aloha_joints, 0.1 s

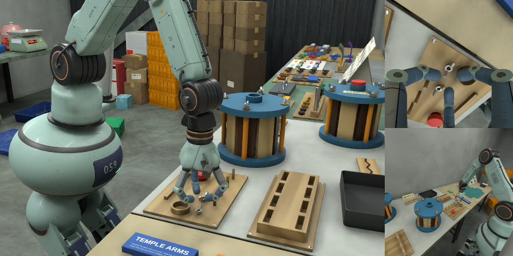R joints 18 30 115 5 28 155, 399 -141 47, -1 0 -100, -100 -4 1, 30, tips 0 -23 133, 20 12 132, -20 12 132. Torso joints 270. Base. Camera 698 -905 516, -36 87 -33, 92 38 0
[0.318, 0.524, 2.004, 0.086, 0.490, 2.712, 0.21, 0.000, -0.023, 0.133, 0.020, 0.012, 0.132, -0.020, 0.012, 0.132, 0.270, 0.000, 0.000, 0.000]

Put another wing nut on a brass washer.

[0.324, 0.572, 2.009, 0.106, 0.434, 2.710, 0.19, 0.000, -0.021, 0.132, 0.019, 0.011, 0.132, -0.019, 0.011, 0.132, 0.270, 0.000, 0.000, 0.000]
